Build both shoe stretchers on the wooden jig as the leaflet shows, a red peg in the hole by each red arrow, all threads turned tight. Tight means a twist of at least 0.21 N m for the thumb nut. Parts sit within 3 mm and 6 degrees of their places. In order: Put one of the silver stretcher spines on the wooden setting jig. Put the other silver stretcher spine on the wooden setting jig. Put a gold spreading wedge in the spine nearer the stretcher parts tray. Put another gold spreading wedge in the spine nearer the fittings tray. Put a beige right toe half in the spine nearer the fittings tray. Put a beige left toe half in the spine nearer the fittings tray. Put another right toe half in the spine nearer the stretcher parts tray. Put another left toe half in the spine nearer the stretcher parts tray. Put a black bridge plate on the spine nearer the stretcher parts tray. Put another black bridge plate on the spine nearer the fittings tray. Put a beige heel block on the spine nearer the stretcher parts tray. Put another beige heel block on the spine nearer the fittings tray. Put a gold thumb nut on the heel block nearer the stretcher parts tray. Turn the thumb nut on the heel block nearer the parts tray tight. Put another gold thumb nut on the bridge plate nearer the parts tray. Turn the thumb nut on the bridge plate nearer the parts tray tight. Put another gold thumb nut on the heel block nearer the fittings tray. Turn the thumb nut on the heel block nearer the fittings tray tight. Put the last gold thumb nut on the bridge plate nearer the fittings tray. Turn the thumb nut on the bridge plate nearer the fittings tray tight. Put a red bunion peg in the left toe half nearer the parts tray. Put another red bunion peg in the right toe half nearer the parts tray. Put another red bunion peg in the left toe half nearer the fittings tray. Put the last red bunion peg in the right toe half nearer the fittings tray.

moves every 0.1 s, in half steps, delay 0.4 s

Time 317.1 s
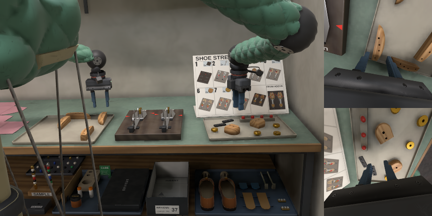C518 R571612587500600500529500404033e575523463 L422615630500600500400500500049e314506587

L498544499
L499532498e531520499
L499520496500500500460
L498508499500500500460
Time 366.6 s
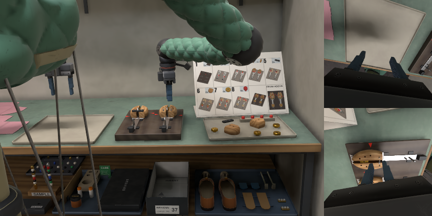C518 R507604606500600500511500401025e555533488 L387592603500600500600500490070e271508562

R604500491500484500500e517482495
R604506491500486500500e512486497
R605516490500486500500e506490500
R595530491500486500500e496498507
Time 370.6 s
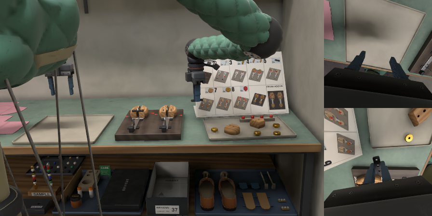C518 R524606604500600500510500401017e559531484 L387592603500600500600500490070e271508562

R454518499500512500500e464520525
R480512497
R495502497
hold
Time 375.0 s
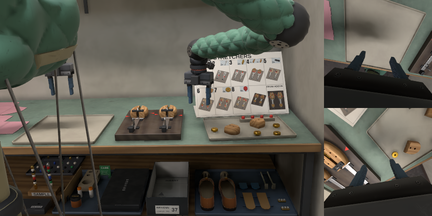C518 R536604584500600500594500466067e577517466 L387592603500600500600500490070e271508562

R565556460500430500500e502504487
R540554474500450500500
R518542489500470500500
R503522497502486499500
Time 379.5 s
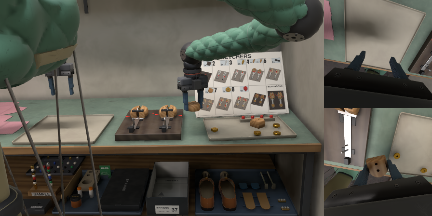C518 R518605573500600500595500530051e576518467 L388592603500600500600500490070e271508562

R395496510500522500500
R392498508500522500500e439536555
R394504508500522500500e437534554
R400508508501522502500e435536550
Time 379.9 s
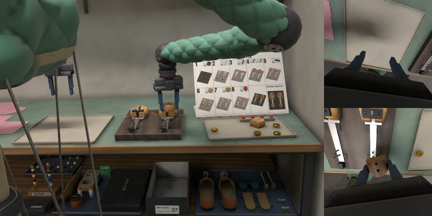C518 R494606575500600500599500514051e566526477 L387592603500600500600500490070e271508562

R426516505502516501500
R461520501502510499500
R485512498
hold
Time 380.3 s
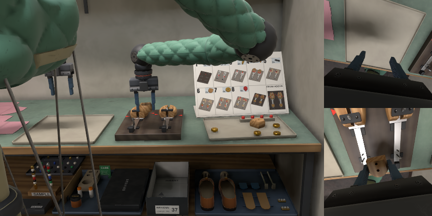C518 R471606578500600499600500496051e554534487 L387592603500600500600500490070e271508562

R501498498
R501498498
hold
hold
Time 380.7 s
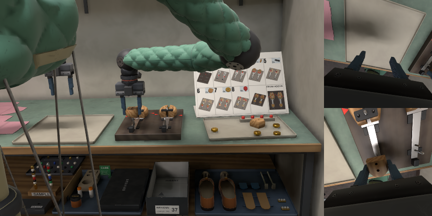C518 R462610579500600500599500490051e550537489 L387592603500600500600500490070e271508563

R501496498
R503496497
hold
hold
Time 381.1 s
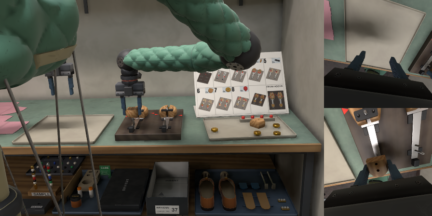C518 R462610579500600500599500490051e550537489 L387592603500600500600500490070e271508562

hold
R501504496
R501510496
R501510498
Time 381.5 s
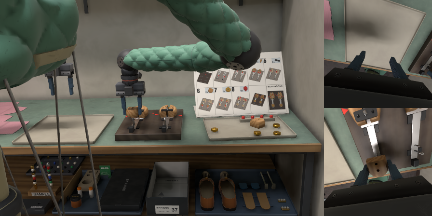C518 R463610579500600500599500490051e550537489 L387592603500600500600500490070e271508563

R501506498
R501506498
R501508498
R501518498
R501528498
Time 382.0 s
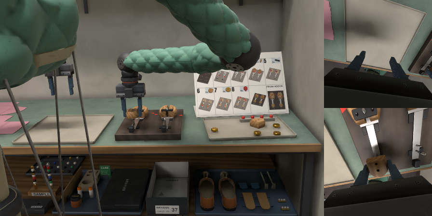C518 R463612579500600500599500490051e549538488 L387592603500600500600500490070e271508563

R499532498
R499530496
R501518496
R501510498
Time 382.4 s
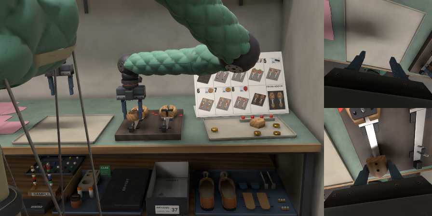C518 R463616579500600500600500490051e548540488 L387592603500600500600500490070e271508563

R501504498
hold
hold
R501500498500500500510
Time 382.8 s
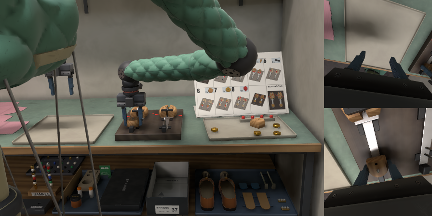C518 R463622579500600500599500490051e547542487 L387592603500600500600500490070e271508563

R501500498500500500508
hold
hold
R499484498
R499462498e504484513
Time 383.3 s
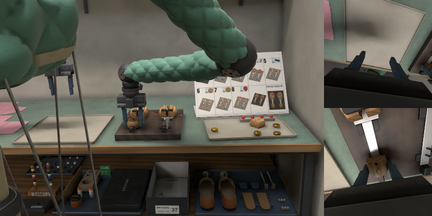C518 R463622579500600500599500490056e547542487 L387592603500600500600500490070e271508563

R508438498500496500500e515472514
R520418498500490500500e524462512
R546422499500476500500e538454503
R577448500500460500500e548450492
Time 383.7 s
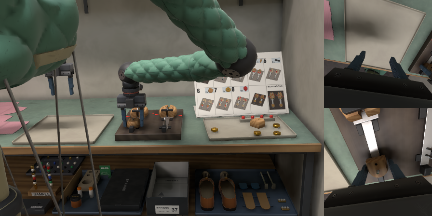C518 R463621579500600500599500490059e548540488 L387592603500600500600500490070e271508563

R602478500500452500500e551452483
R611492501500448500500e550452479
R609496504500446500503
R607496502500446500500
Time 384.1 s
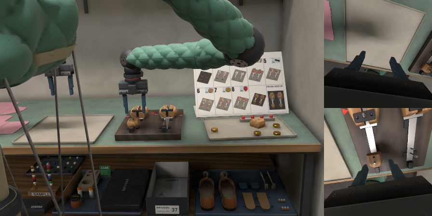C518 R470606579500600500600500503059e557531486 L387592603500600500600500490070e271508563

R607496502500448500505
R609498502500448500500
R607498502500448500500
R611498501500446500500e525464486
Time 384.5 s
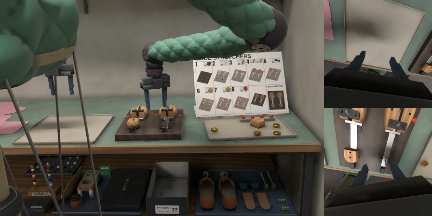C518 R493604580500600501591500542059e569520480 L388592603500600500600500490070e271508562

R611498501500446500503e524464489
R611496503500446500500
R607498502500448500500
R605494503502448499500
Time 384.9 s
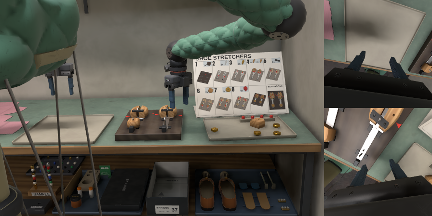C518 R516604581500600500568500573064e576512473 L387592603500600500600500490070e271508562

R608496500502446499500
R609498502500446500500
R607498502499448498500e502484508
R609500504501448498500e501484510
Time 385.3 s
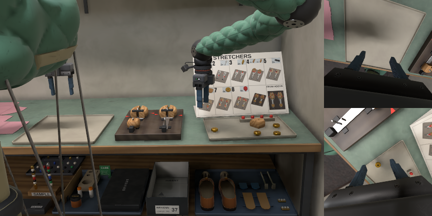C518 R540604582499600500534500594067e581506468 L388592603500600500600500490070e271508562

R607506502502446499500
R602516501500448500500
R598530501500450500500
R584548501502454499500
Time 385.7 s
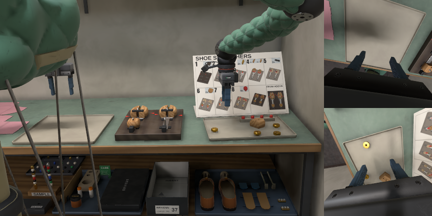C518 R564604583500600500494500600067e584501466 L388592603500600500600500490070e271508562

R558556500501464498500
R529550498501478498500
R508534500499488498500e475522534
hold
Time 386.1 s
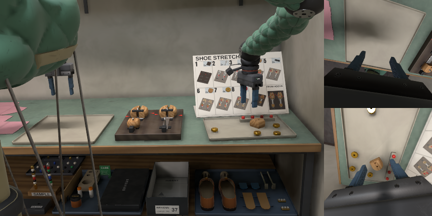C518 R586610583499600500457500590067e583503467 L388592603500600500600500490070e271508562

R499498498
R499496496
hold
hold
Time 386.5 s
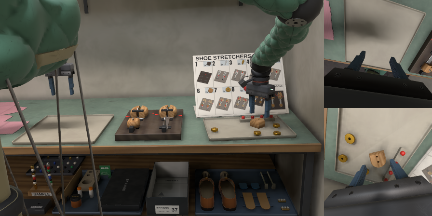C518 R592620584500600499444500583067e580507470 L388592603500600500600500490070e271508562

hold
R498498499
hold
R498496499
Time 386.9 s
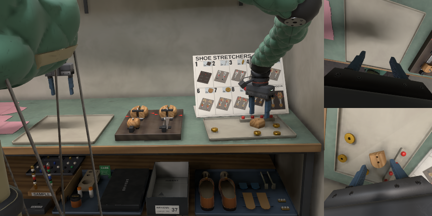C518 R592620584500600499444501583067e580507470 L388592603500600500600500490070e271508562

hold
hold
R499512496
R499528496502502499500
R498536499
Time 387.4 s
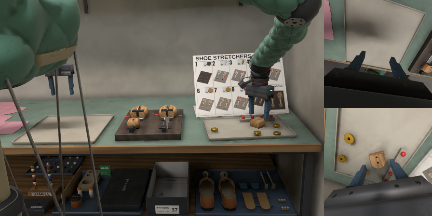C518 R592620584500600499444501583067e580507470 L388592603500600500600500490070e271508562

R499534498
R498528499
R499516498500500500460
R499506498500500500460
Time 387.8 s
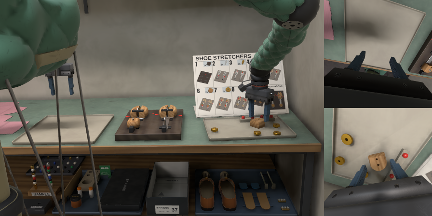C518 R592625584500600500444500583067e578510471 L388592603500600500600500490070e271508562

R499500496500500500460
R499498496500500500460
R499496498500500500490
R499496498500500500490
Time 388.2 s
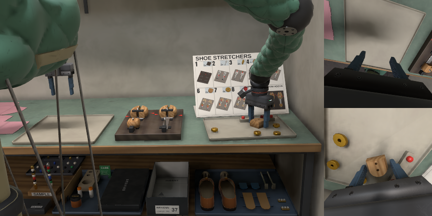C518 R592630584500600500444500583063e576513473 L388592603500600500600500490070e271508562

R499494498500500500490
R499474498
R498450499500502500500e505480509
R486422496500514500500e516466497
R471408494500530500500e520464490
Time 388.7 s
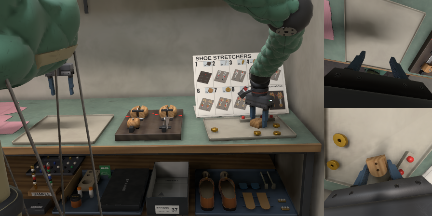C518 R592630584500600500444500583051e576513473 L388592603500600500600500490070e271508562

R441416492501546502500e516474489
R418436491501556502500e507486496
R404460491500564500500e499500502
R395476491498568501500e492510509
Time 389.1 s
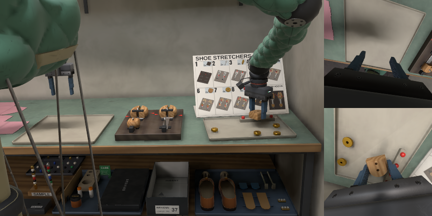C518 R589616583501600500454500589051e582504468 L388592603500600500600500490070e270508562

R393488490498568501500e487518514
R395492489500568500500e484522517
R390496488501570502500e481526522
R394496487501568502500
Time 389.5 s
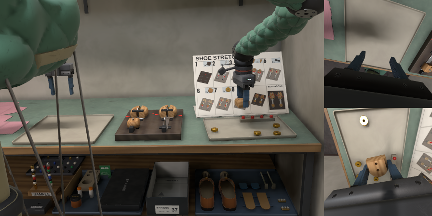C518 R569606582500600500499500600051e584502465 L388592603500600500600500490070e271508562

R394498487500568500500
R395498489500568500500
R395498489501568502500
R392498488499570502500e468538532
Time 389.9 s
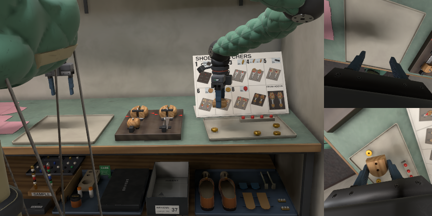C518 R546605580500600500549500587051e582506466 L388592603500600500600500490070e271508562

R395498489500570500500e466536535
R395498489500568500500
R396504486501568502500
R405508488500562500500
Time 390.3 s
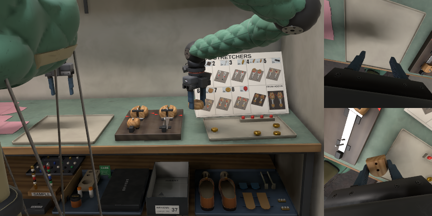C518 R522605578500600500586500551051e578513469 L387592603500600500600500490070e271508562

R431516491500546500500
R461520495500528500500
R484514496501514502500
hold
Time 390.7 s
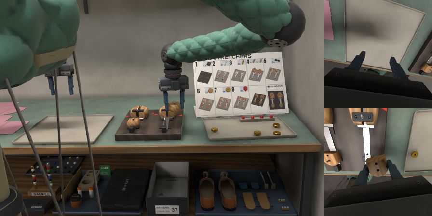C518 R500607576500600500600500504051e570523474 L387592603500600500600500490070e271508562

hold
hold
hold
hold
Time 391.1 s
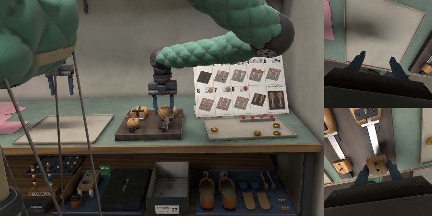C518 R495610575500600500600500490051e567527475 L387592603500600500600500490070e271508562

R501504498500502500500
R503510497
R503510497
R502506499502500499500
R500506500
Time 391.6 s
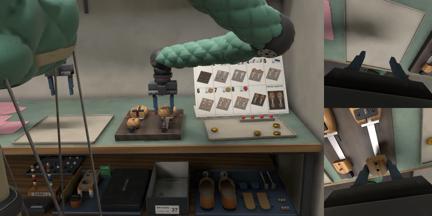C518 R495610575500600500599500490051e567527475 L387592603500600500600500490070e271508562

R501510498
R501518498e489506512
R499528498e487508512
R499530498
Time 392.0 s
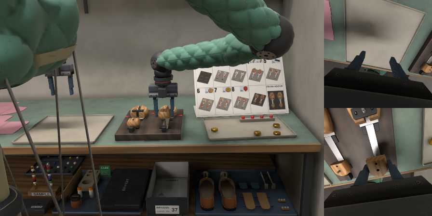C518 R495613576500600500599500490051e566528475 L387592603500600500600500490070e271508562

R501528496
R501520496
R501512496
R501504498
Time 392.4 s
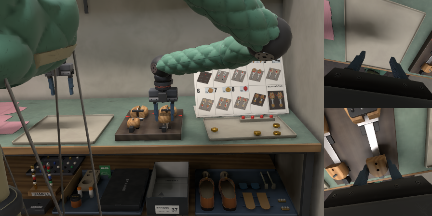C518 R495619576500600500599500490051e565530475 L387592603500600500600500490070e271508562

hold
hold
R501500498500500500510
R501500498500500500508
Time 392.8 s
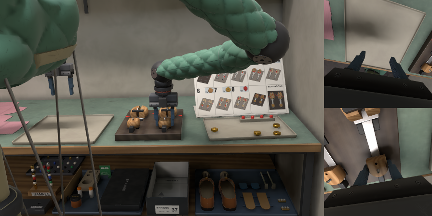C518 R495622575500600500599500490051e564531475 L387592603500600500600500490070e271508562

hold
hold
R501488498
R501468498
R503444497500496500500
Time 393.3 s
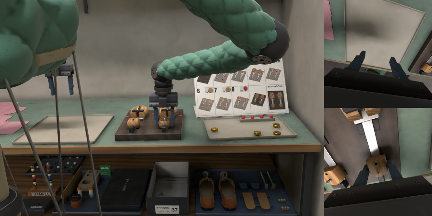C518 R495622575500600500599500490059e564531475 L387592603500600500600500490070e271508562

R507422496500490500500
R530422497500472500500e528454504
R565446496500446500500e538444495
R588474495500430500497e538448487
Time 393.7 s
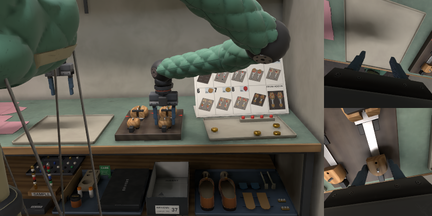C518 R495618576500600500599500490059e566529475 L387592603500600500600500490070e271508562

R600488494500422500500e534454482
R598494494500422500500e528460483
R600498494500420500491e525462484
R594508493500422500486e518472489
